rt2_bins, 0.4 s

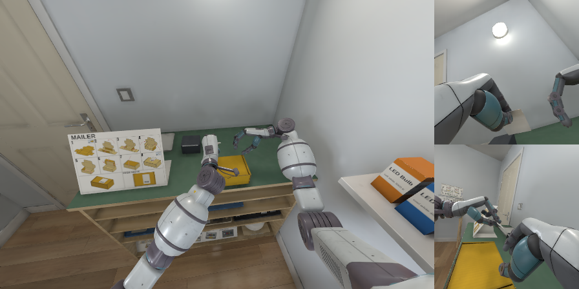R 720 -248 1021, -12 58 -81, 55 71 44, 30, tips 21 33 153, 30 83 154, 6 83 155. L 729 -100 1080, 83 -18 -52, -54 -13 -83, 0, tips 22 -46 153, 26 -61 154, 9 -55 79. Base. Camera 150 -15 1530, 77 -14 -62, -18 -98 0

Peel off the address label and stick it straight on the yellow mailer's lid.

0 128 128 128 128 128 128 191 128 128 128 128 128 128 128 128 128 88 93 129 118 122 137 255 128 128 128 128 128 128 128 128 128 128 128 128
